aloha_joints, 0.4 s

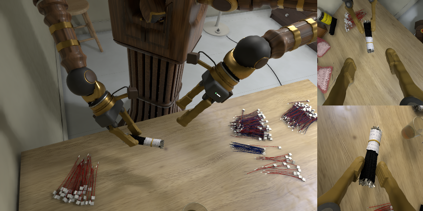R joints 108 -9 39 69 9 -28 80, 506 154 102, -1 65 -76, 94 26 21, 24. L joints 147 74 29 127 101 38 -32, 432 265 204, 41 -47 -78, -90 -36 -26, 60. Torso joints 335. Camera 785 333 639, -60 -24 -77, -43 90 5
[2.558, 1.296, 0.500, 2.212, 1.766, 0.667, -0.553, 0.60, 1.878, -0.157, 0.679, 1.212, 0.160, -0.486, 1.394, 0.24, 0.335]

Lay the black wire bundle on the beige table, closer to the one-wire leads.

[2.558, 1.296, 0.499, 2.212, 1.766, 0.666, -0.553, 0.60, 1.838, -0.201, 0.606, 1.236, 0.287, -0.320, 1.607, 0.00, 0.335]
